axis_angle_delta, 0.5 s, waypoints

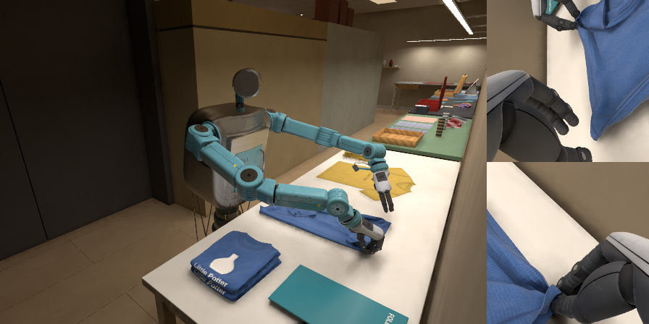R 723 -98 821, -4 21 -98, 95 32 3, 0, tips 14 40 125, 22 51 126, 6 45 124. L 712 151 870, 30 13 -95, -44 90 -1, 28, tips 15 -25 125, 21 -68 126, 4 -69 125. Base. Camera 899 -950 1413, -60 73 -34, 77 63 -1

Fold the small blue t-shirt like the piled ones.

right position: 0.1 0.1 0.1; rotation: 0.86 0.32 0.38 2.4; thumb: 0.6 3.4 -1.7; index: -0.4 -2.4 -1.3; middle: -0.1 -0.8 -0.5
left position: -0.8 -0.5 -0.2; rotation: 0.15 -0.33 -0.93 15.7; gripper: 2.8; thumb: 0.0 0.0 0.0; index: 0.0 -0.1 0.0; middle: 0.1 0.0 0.0
